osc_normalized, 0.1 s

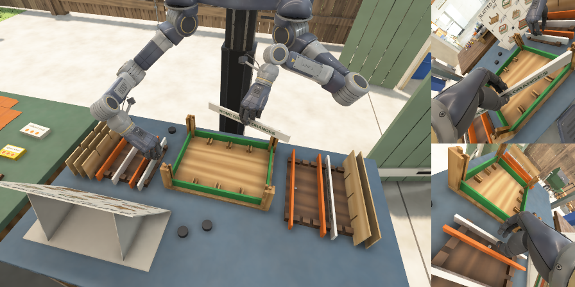R 518 -209 67, 0 -2 -100, 0 100 -2, 14, tips 15 32 124, 24 61 125, 6 61 126, -10 41 66, -21 39 60. L 359 116 181, 1 -3 -100, -95 32 -2, 3, tips 15 -38 124, 24 -55 126, 6 -55 125, -10 -43 56, -22 -42 51. Base. Camera 1024 159 749, -67 -16 -73, -24 97 1

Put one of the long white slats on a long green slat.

[0.001, -0.002, -0.001, 0.000, 0.000, 0.000, 0.71, 0.000, 0.000, 0.000, 0.000, 0.000, 0.000, 0.000, 0.000, 0.000, 0.000, 0.000, 0.000, 0.000, 0.000, 0.000, -0.044, -0.081, -0.002, -0.007, -0.006, 0.114, 1.00, 0.000, 0.000, 0.000, 0.000, 0.000, 0.000, 0.000, 0.000, 0.000, 0.000, 0.000, 0.000, 0.000, 0.000, 0.000, 0.000, 0.000, 0.000]
